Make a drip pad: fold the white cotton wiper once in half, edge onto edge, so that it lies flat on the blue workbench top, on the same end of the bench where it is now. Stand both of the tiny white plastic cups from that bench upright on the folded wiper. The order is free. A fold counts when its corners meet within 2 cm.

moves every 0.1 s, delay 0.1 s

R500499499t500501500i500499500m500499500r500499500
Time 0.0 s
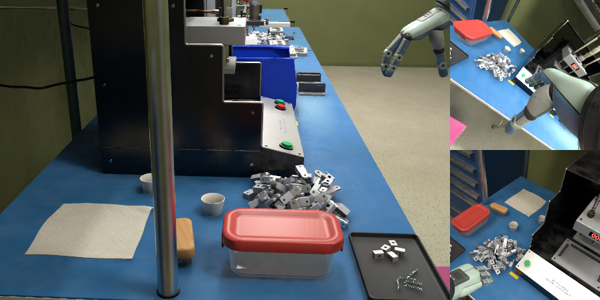C522 R586554484500600500400500506081t513490603i518589604m503590605r489590602l476588586e693512419

R494501497t500509501i500491501m500491500r500491500l500493504
R483504494t500512501i500486501m500488500r500488500l500491504
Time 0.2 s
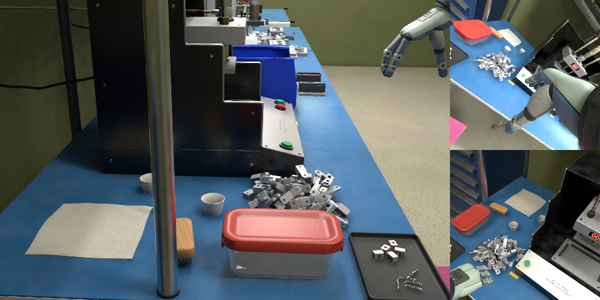C522 R585554483500600500400500506081t513493604i518585605m503587605r489587602l476586587e693511420

R470507490t500514501i500487501m500488500r500489500l501491504
R459509487t500512500i500488500m500488500r500488500l501492503
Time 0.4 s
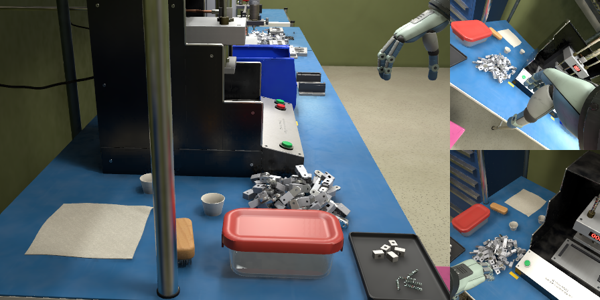C522 R578556481501600500400501506063t513501605i518576606m503578605r490578602l477579590e689509421

R453510485t500512500i500489500m500488500r500488500l500490502
R450512484t500506500i500494500r500492500l500493501
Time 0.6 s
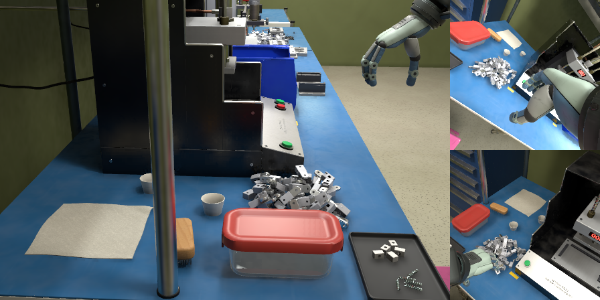C522 R568558478501600500400501506048t513509605i518568606m503570605r490571602l477574592e682504424

R449512483500500501500t501512499i500496500m500497500r500494500l500493500
R449511483t500502500i500497500m500497500l500498500
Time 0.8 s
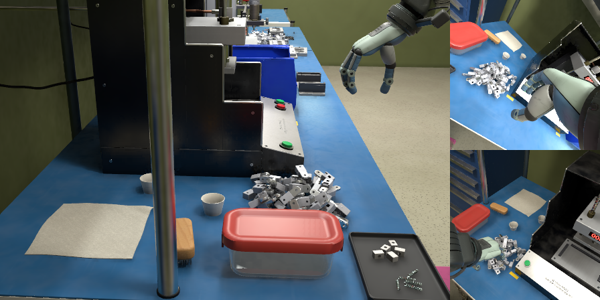C522 R557561475501600500400501506040t513513605i518566606m503567605r490567602l477569592e674499427

R449512483i500498500m500499500r500497500l500496500
R449512483t501513497i500490498m500494499
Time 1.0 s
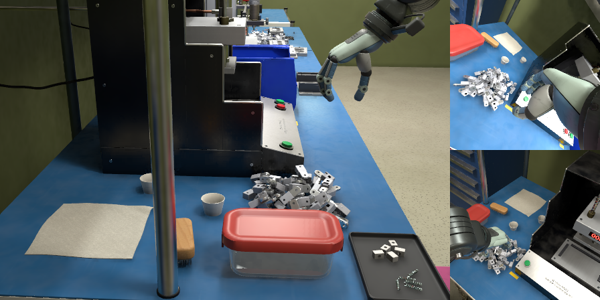C522 R545564471501600500400501506037t513515605i518564606m503566605r490565602l477567592e664495429

R450511484t500501500i500499500m500499500l500498500
R448512483m500499500
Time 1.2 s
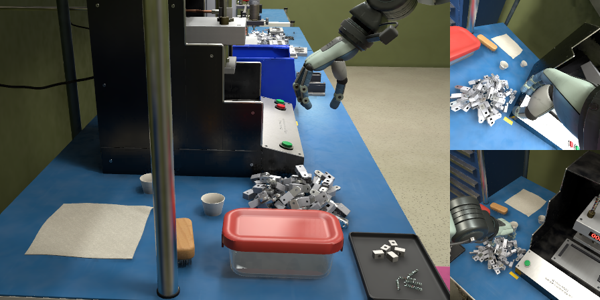C522 R534566468501600500400501506026t513522603i518559605m503563605r490564602l477565592e653492431

R449512483
R448512482500500501500i500502500
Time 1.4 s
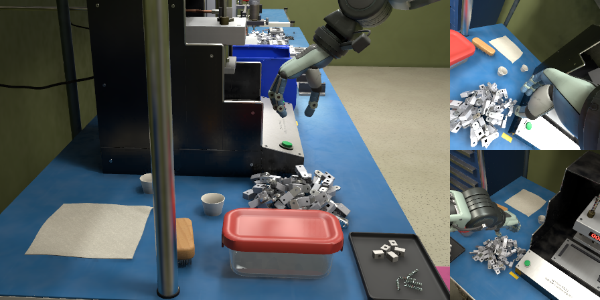C522 R523569465501600500400501506034t513517604i518562606m503564605r490564602l477565592e642489432

R449512483
R449512483
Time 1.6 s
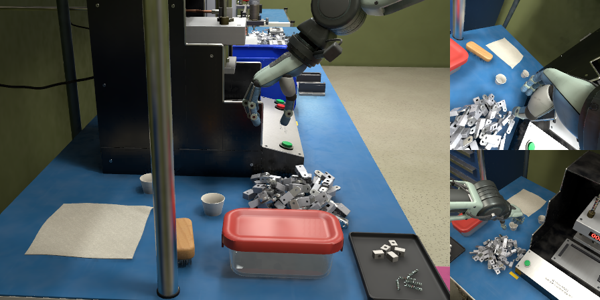C522 R511572461500600500400500506035t513516604i518563605m503564605r490564602l477565592e631488432

R450511484
R448511483
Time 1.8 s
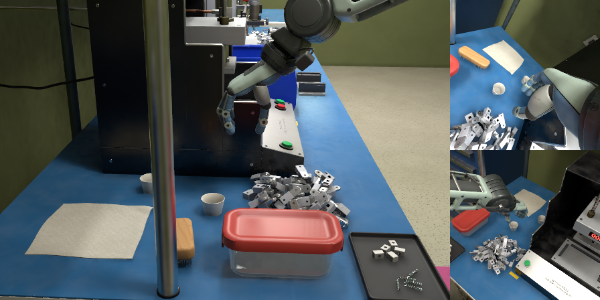C522 R500575458500600500400500506035t513516604i518563605m503564605r490564602l477565592e619488432

R449511483
R449512483
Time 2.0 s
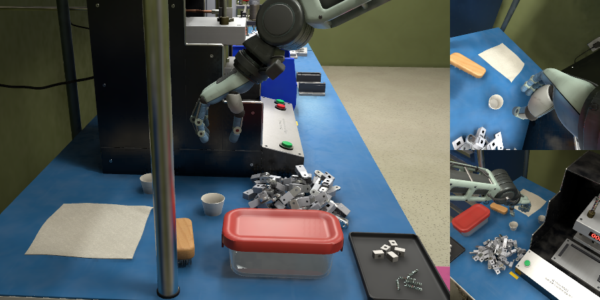C522 R489577454500600500400500506035t513516604i518563605m503564605r490564602l477565592e608488431

R449512483
R449511483
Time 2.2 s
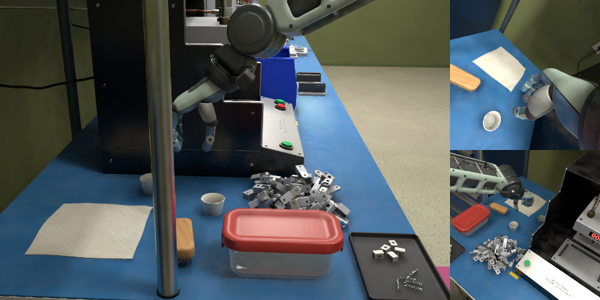C522 R477580451500600500400500506035t513516604i518563605m503564605r490564602l477565592e597490430

R449511483500500501500
R450511483
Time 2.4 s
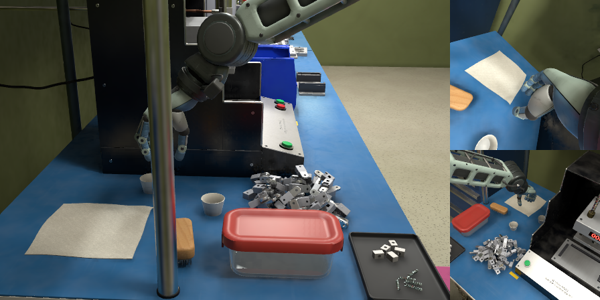C522 R466583448500600500400500506035t513516604i518563605m503564605r490564602l477565592e586493428

R449512483
R450511483
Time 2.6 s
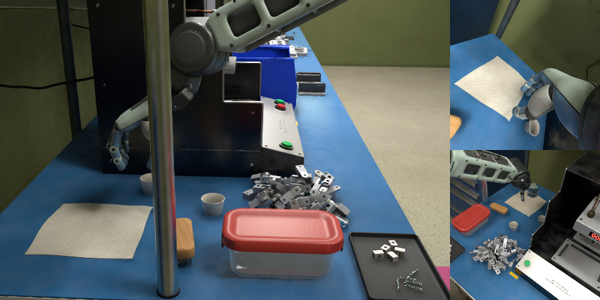C522 R455586444500600500400500506035t513516604i518563605m503564605r490564602l477565592e575497426

R451512484500501501500
R452515485
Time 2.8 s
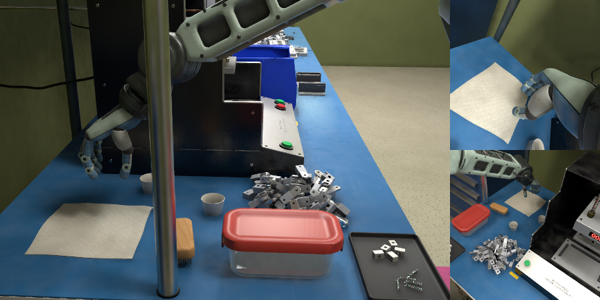C522 R444588441500600500400500507035t513516604i518563605m503564605r490564602l477565592e566502424

R458519488
R466524492
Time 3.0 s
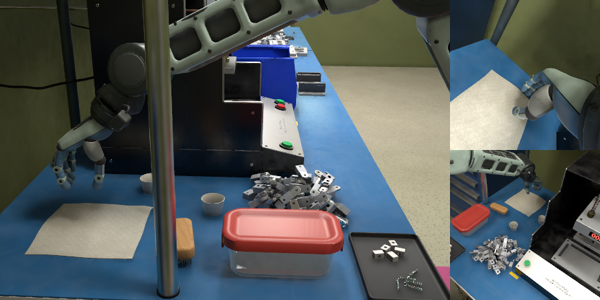C522 R434593438500600500400500507035t513516604i518563605m503564605r490564602l477565592e557508423

R476524496
R485521499
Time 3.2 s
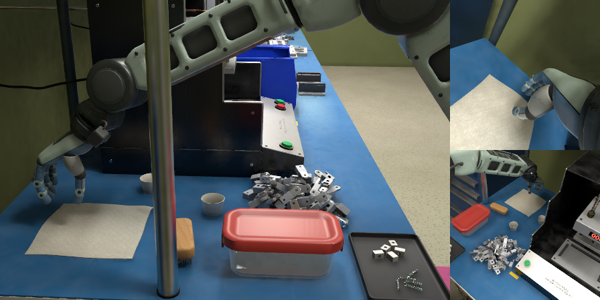C522 R428599437500600500400500507035t513516604i518563605m503564605r490564602l477565592e551512423

R493514500
R498506500500500501500
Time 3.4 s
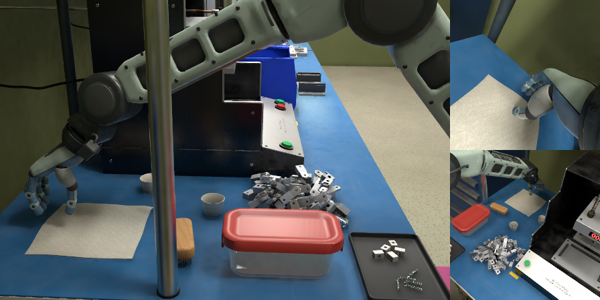C522 R426602437499600500400499507035t513516604i518563605m503564605r490564602l477565592e548514423

hold
R501498500
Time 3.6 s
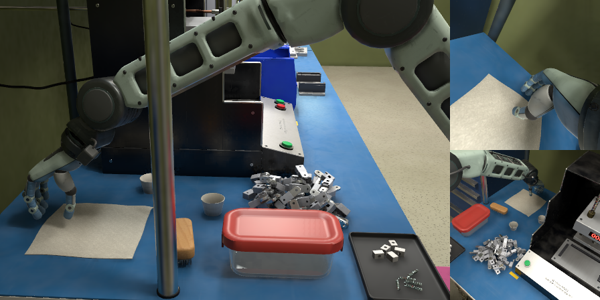C522 R426603437499600500400499507035t513516604i518563605m503564605r490564602l477565592e548514423

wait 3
R502497500
hold
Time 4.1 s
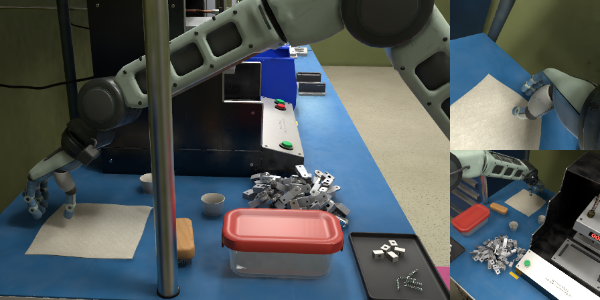C522 R426602437499600500400499507035t513516604i518563605m503564605r490564602l477565592e548514423

hold
hold
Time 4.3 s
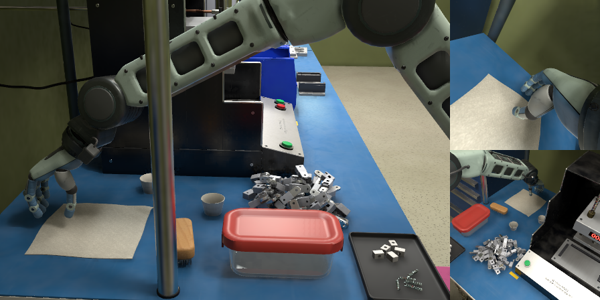C522 R426602437499600500400499507035t513516604i518563605m503564605r490564602l477565592e548514423

R501499499500499500500
R501501497
R500502496500499500500
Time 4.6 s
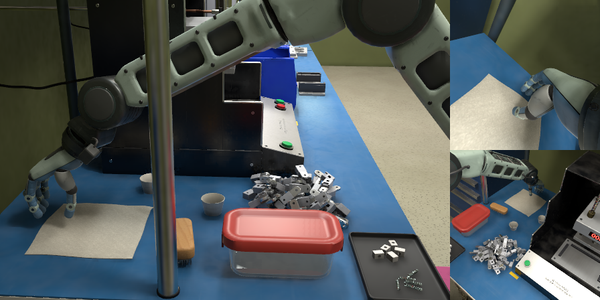C522 R426602437499600500400499506035t513516604i518563605m503564605r490564602l477565592e548514423

R500502495
R501502496
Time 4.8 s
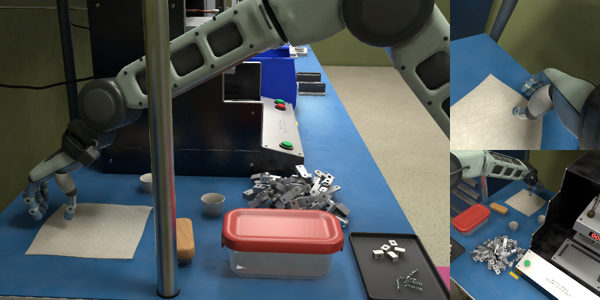C522 R426603436499600500400499506035t513516604i518563605m503564605r490564602l477565592e548514423

R501503498
R501504499
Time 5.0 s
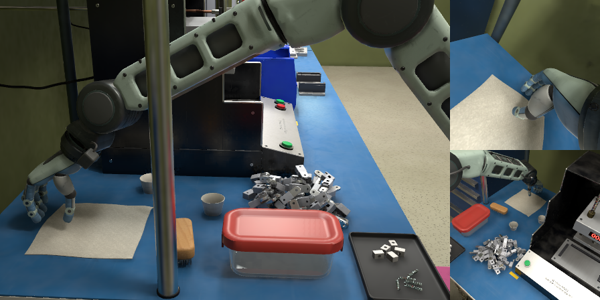C522 R426604435499600500400499505035t513516604i518563605m503564605r490564602l477565592e548515423

R501504500
R501503500
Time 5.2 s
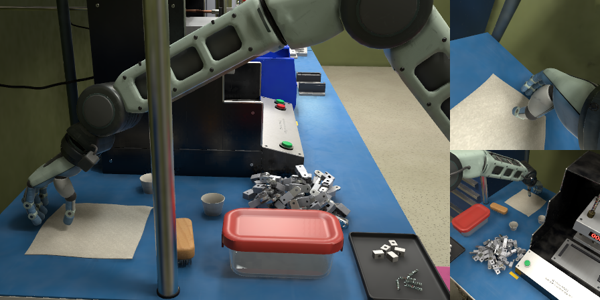C522 R426605435499600500400499505035t513516604i518563605m503564605r490564602l477565592e547515423

R501503500
R501503499
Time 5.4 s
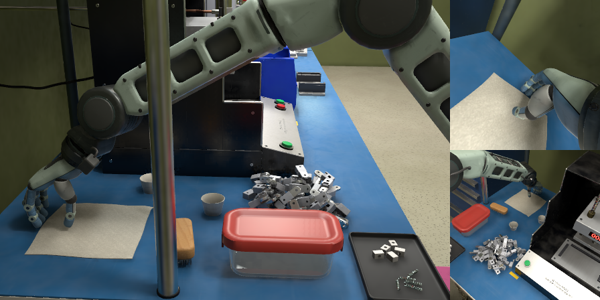C522 R426606435499600500400499506035t513516604i518563605m503564605r490564602l477565592e547515423

R501504500
R501504500
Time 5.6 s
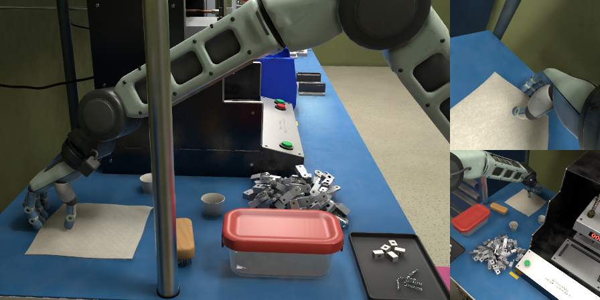C522 R426607435499600500400499505035t513516604i518563605m503564605r490564602l477565592e547515423

R501503500
R501499500
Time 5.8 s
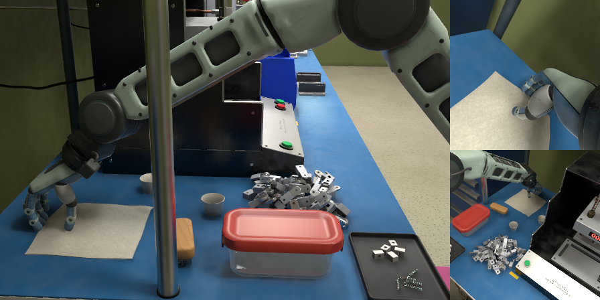C522 R426607435499600500400499506035t513516604i518563605m503563605r490564602l477565592e547515423

hold
Rt499499500
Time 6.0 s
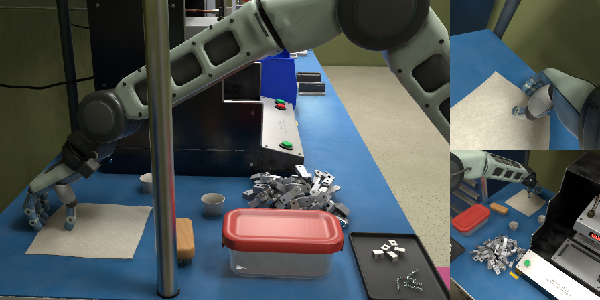C522 R426607435499600500400499506035t513516604i518563605m503563605r490564602l477565592e547515423

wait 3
R501500500
R501501500
hold
hold
Rt499504500i500495500m500495500r500495500l500496500
R501502500
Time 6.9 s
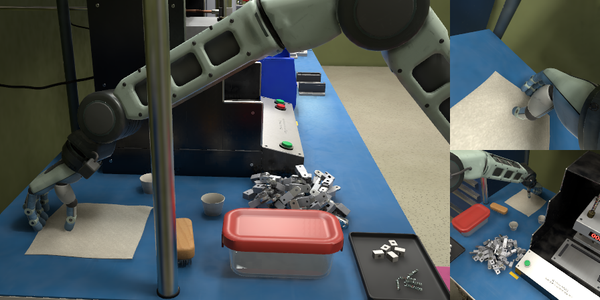C522 R426607435499600500400499506034t513516604i518562605m503563605r490563602l477564592e547515423

Ri500495500m500495500r500495500l500496500
Rt500505500i500494500m500495500r500494500l500496500
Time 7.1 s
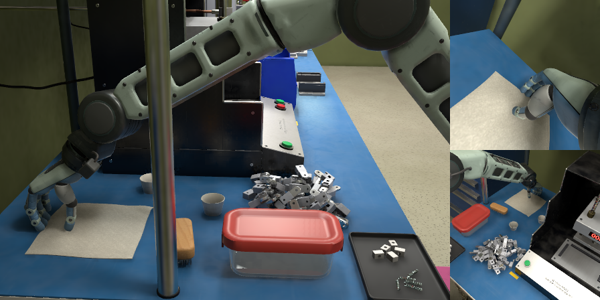C522 R426607435499600500400499506030t513517604i518559605m503559605r490559602l477561592e547515423

Ri500494500m500495500l500495500
Ri500494500m500495500r500494500l500495500
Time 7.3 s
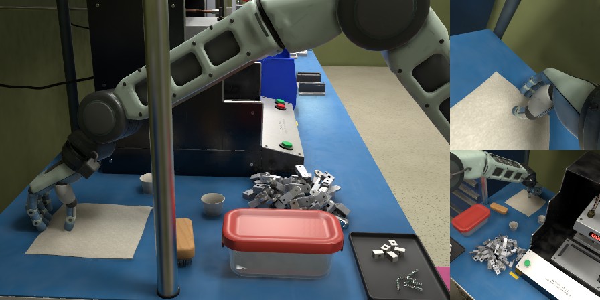C522 R426607435499600500400499506026t513517605i518555606m503556605r490555602l477558592e547515423

Rt499501500i500494500m500495500r500494500l500495500
R500501500i500494500m500495500r500494500l500494500
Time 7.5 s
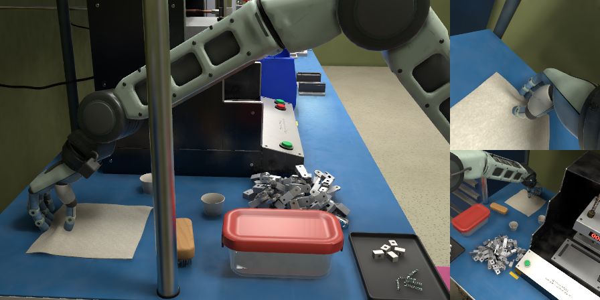C522 R426607435499600500400499506023t513517605i518552606m503553605r490552602l477555592e547515423

Ri500494500m500495500r500494500l500494500
R501502500i500493500m500495500r500494500l500494500
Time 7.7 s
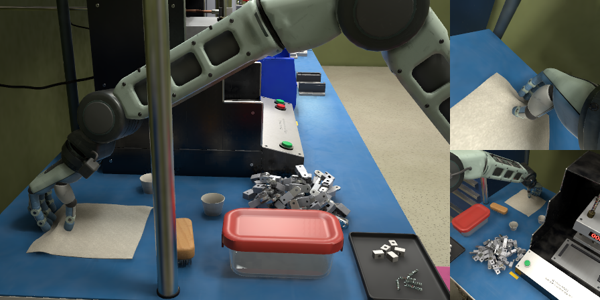C522 R426607435499600500400499506020t513516605i518548606m503550605r490548603l476551592e546516423

Ri500493499m500495500r500494500l500494500
Ri500492498m500495500r500494500l501494500
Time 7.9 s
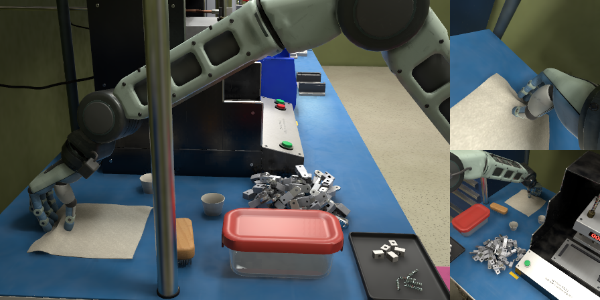C522 R426607435499600500400499506017t513516605i518545606m503547605r489544603l476548592e547515423

Ri500493498m500495500r500494499l501494500
R501501500m500495500l500494500
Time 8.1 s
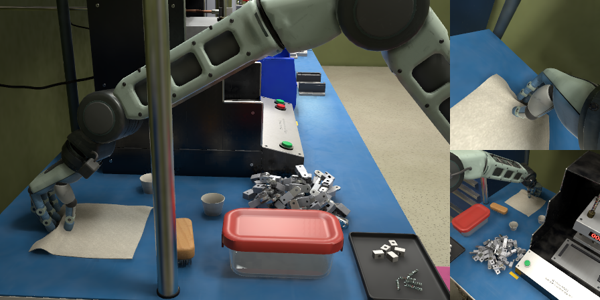C522 R426607435499600500400499506013t513516605i518540605m503544605r489541603l477544592e547515423

Rm500495500
R501502500t500504500r500499500
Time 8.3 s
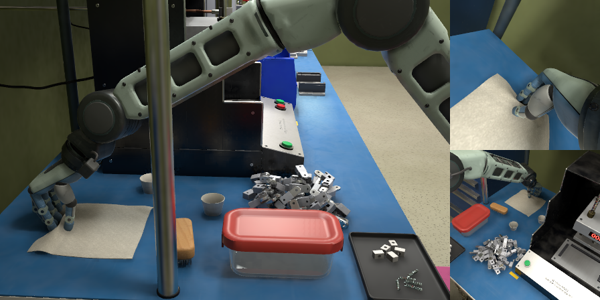C522 R426607435499600500400499506011t513516605i518538604m503541605r489539602l476541592e547515423

Rt500514498i499496498m500499499
Rt501521496i499493497m500498498
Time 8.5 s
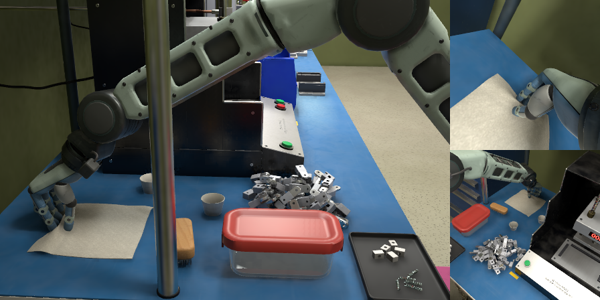C522 R426607435499600500400499506008t513518605i517537604m503540605r489538602l476540592e547515423

Rt501525493i499492496m500497498
Rm500496498
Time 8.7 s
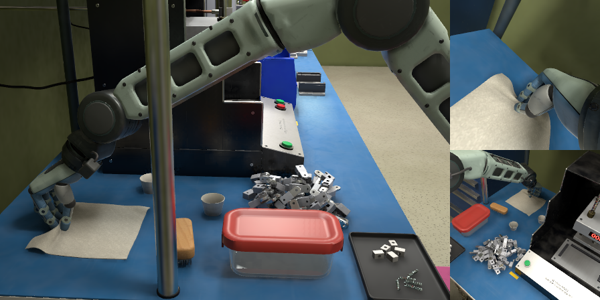C522 R426607435499600500400499506000t513525604i517536603m503538604r489538602l476540592e547515423

Rt502518494
hold
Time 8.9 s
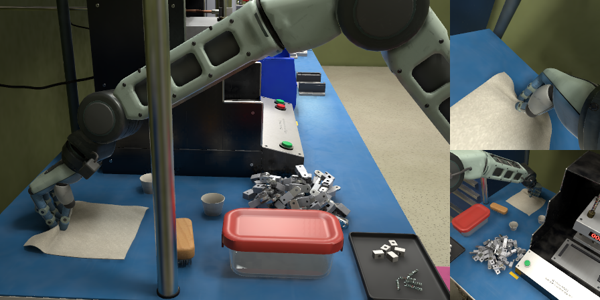C522 R426607435499600500400499506000t512527604i516537604m503537603r489538602l476540592e547515423

hold
Rm501499500
R502495500
R503488499500500502500
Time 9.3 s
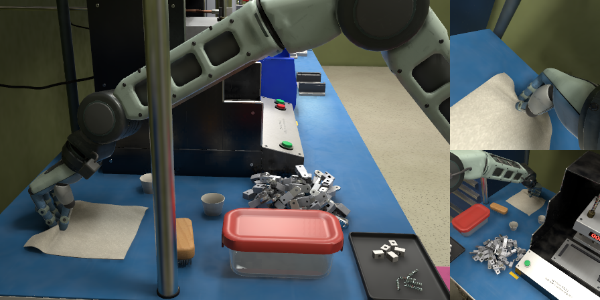C522 R426607435499600500400499506000t512527604i516537604m504537603r489538602l476540592e547515423

R506482498501500504500m500498499
R511480498501500507500
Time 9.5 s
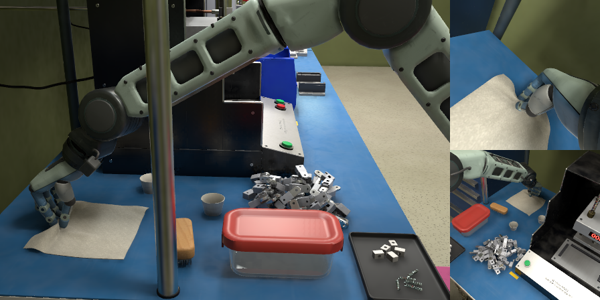C522 R427605435497600500400497506000t512527604i516538604m504537604r489538602l476540592e549513423

R515480499500500511500
R519483499500500514500
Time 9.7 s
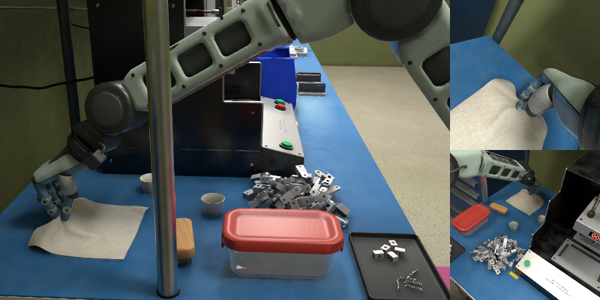C522 R429601435491600501401491505000t512527604i516538604m504537604r489538602l476540592e555509425

R522488499501500515500
R524492499501501516500
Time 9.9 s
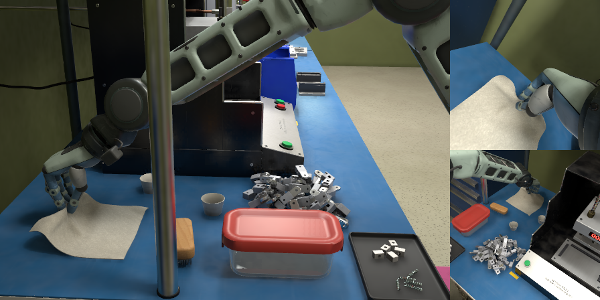C522 R433597435480598501402480505000t512527604i516538604m504537604r489538602l476540592e561505428

R526496499501501515500
R527500498501500513500
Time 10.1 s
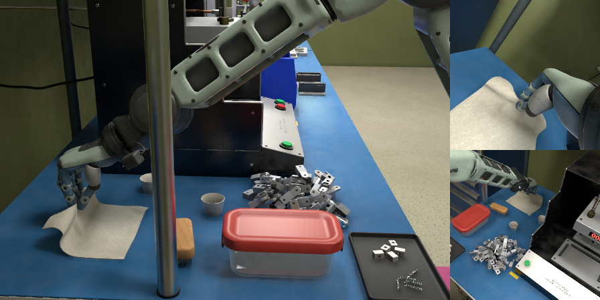C522 R438596434469595502405469506000t512527604i516538604m504537604r489538602l476540592e567502434

R526506497500499510500
R524511497500500507500
